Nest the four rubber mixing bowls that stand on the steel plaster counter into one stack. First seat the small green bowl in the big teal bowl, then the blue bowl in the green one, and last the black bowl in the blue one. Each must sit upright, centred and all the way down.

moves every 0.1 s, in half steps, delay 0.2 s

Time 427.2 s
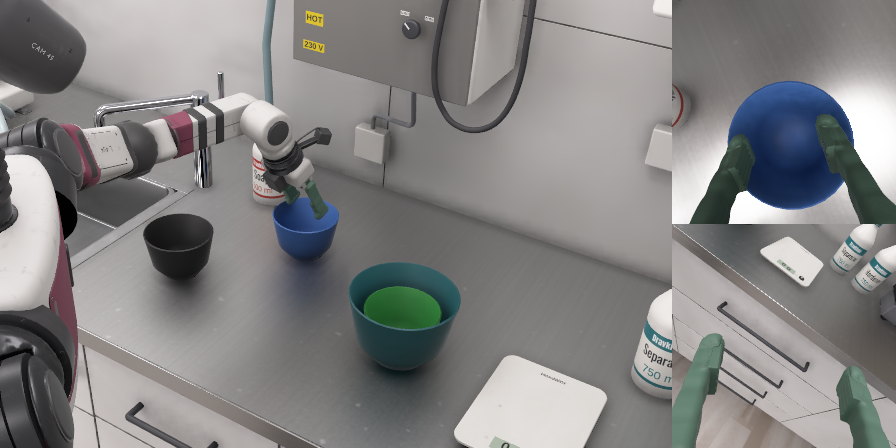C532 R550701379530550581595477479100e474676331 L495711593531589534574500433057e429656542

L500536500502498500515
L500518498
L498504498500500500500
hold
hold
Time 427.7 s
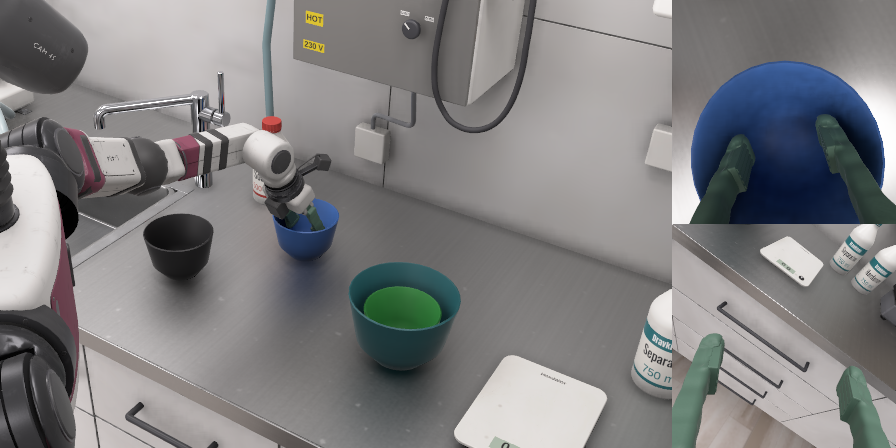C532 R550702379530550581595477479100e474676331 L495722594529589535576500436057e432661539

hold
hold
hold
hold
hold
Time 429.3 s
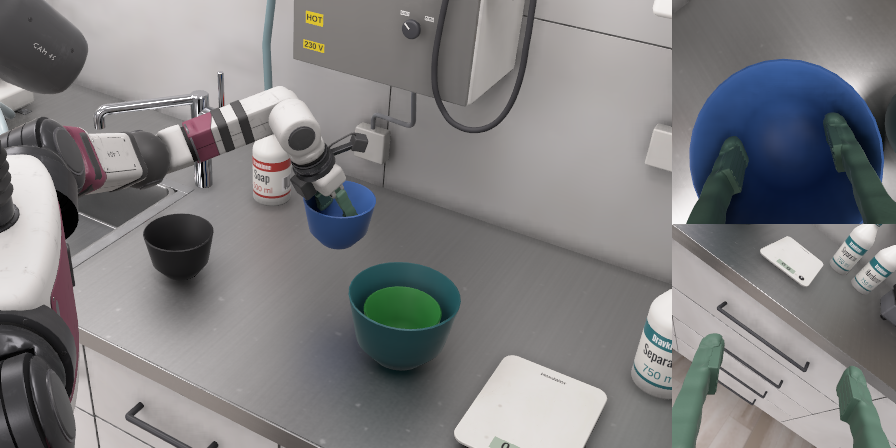C532 R550702379530550581595477479100e474676331 L512697566536589529562501421070e433659540

L551462414500518500500
L551474412500518498500
L552486412500516498500
L552496412500516500500
L549506415498518498500
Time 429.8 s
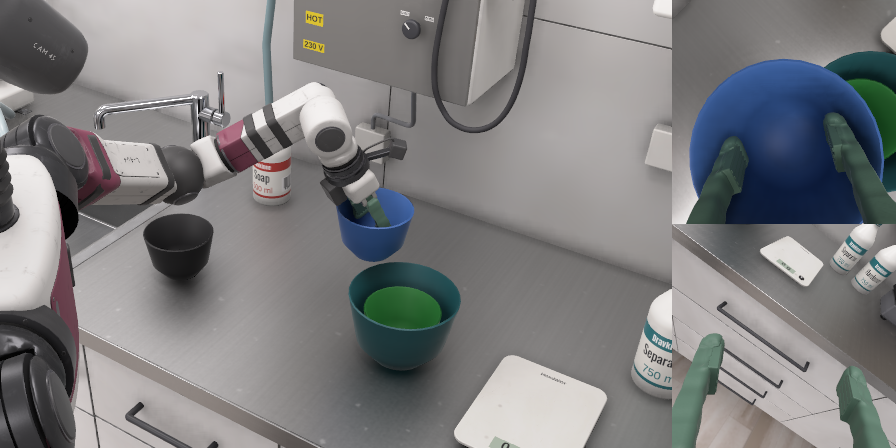C532 R550702379530550581595477479100e474676331 L526687543539589523548501412070e447661533

L539512430498514498500
L527514450498510498500
L513508474
L501502494
hold
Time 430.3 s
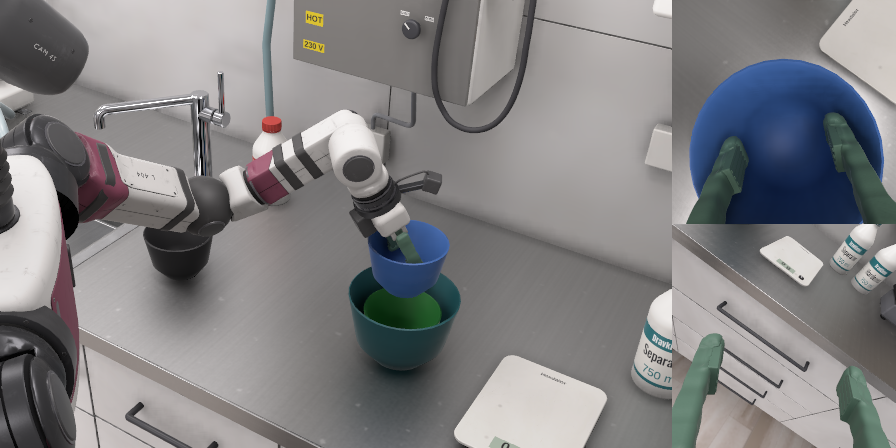C532 R551702379530550581595477479100e474676331 L537690524543589517537500407070e459666521

hold
hold
hold
L500524500500504500500
L500552500502506502500
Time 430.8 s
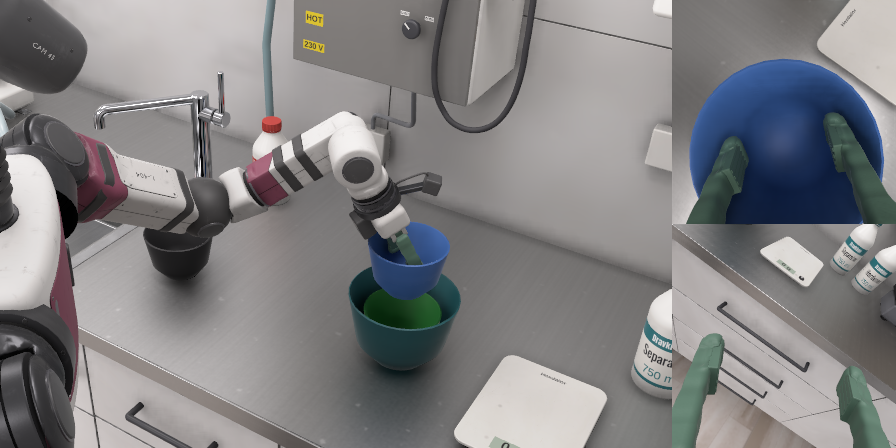C532 R550702379530550581595477479100e474676331 L537690524543589516537499407070e459667521

L498570498502508502500
L498574498500508500500
L498564498500506500500
L498548500500506500500
L500536498
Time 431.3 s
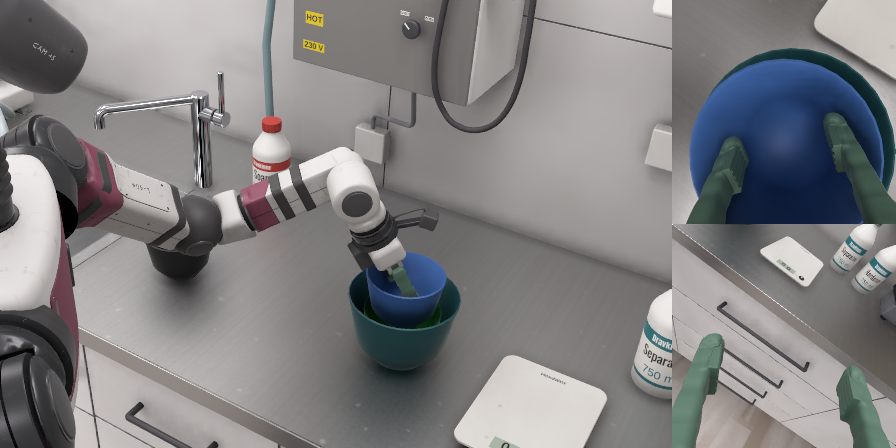C532 R550702379530550581595477479100e474676331 L537706524543589514531500405070e456673518

L498528498500502498500
L498514500
hold
hold
hold
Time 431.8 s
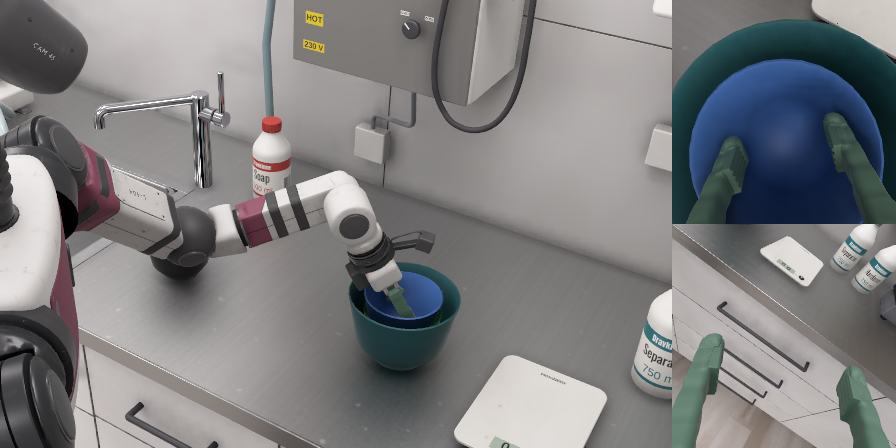C532 R550702379530550581595477479100e474676331 L537714524544589513529500404070e453676516

hold
hold
hold
L498496500
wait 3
L500508498
L500514498
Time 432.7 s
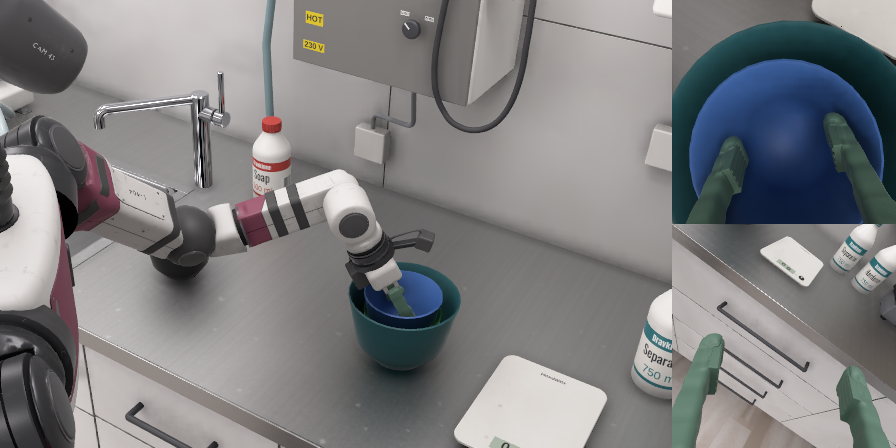C532 R550702379530550581595477479100e474676331 L537714524544589513529500404070e453676516

L500510498
hold
hold
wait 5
L498500498500500502490
L498500498500500502490
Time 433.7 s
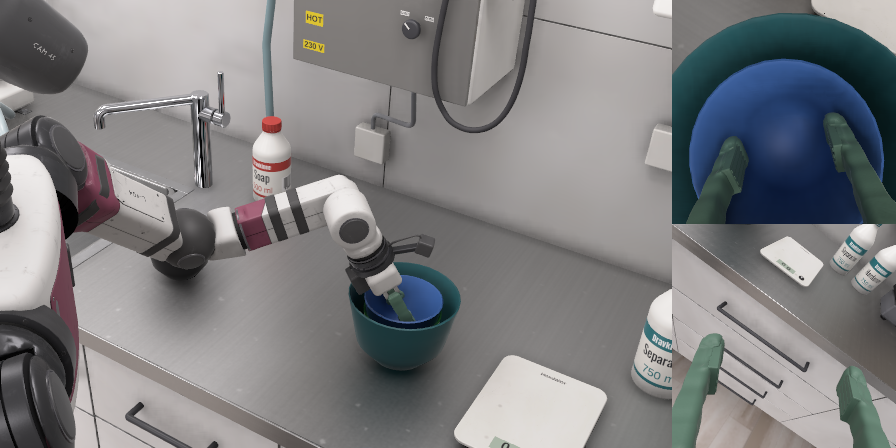C532 R550702379530550581595477479100e474676331 L537716523544589513529500404070e453677515

L498500500500500500490
hold
hold
L500500500500502500493
hold
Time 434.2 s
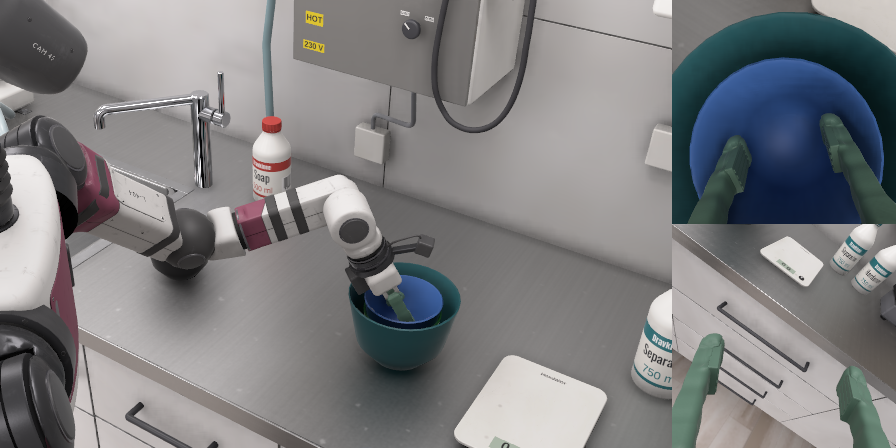C532 R550702379530550581595477479100e474676331 L537716523544589513529500404060e453677515

L500500500500500500500
L500486498500496500500
L500458498498490500500
L498430500496484499500
L492412501496480499500
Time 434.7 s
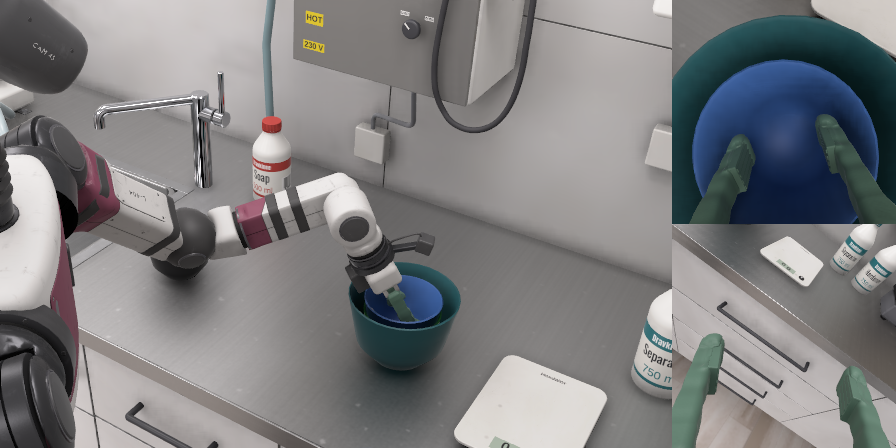C532 R550702379530550581595477479100e474676331 L536715523543589513529500404057e453677515

L472418514498476500500
L442444532498472502500
L417472546499470504500
L408492551501468504500
L404504554500468502500
